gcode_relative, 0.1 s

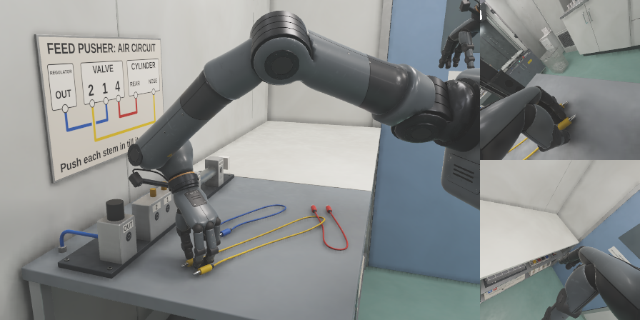R 536 -151 379, 0 0 -100, 100 0 0, 96, tips 17 -13 122, 29 106 124, 6 107 125, -18 107 121. L 156 629 17, 2 1 -100, 84 54 2, 21, tips 16 -28 124, 25 -65 125, 6 -65 125, -13 -40 67. Base. Camera -625 645 430, 96 -13 -26, -13 -99 0

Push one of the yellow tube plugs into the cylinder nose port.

T2 G91 G1 X-0.1 Y0.0 Z-0.6 A0.0 B0.0 C0.0 S20.1
T2 M100 (thumb) 0.0 -2.5 0.0
T2 M100 (index) 0.2 1.2 -0.1
T2 M100 (middle) 0.0 1.6 -0.1
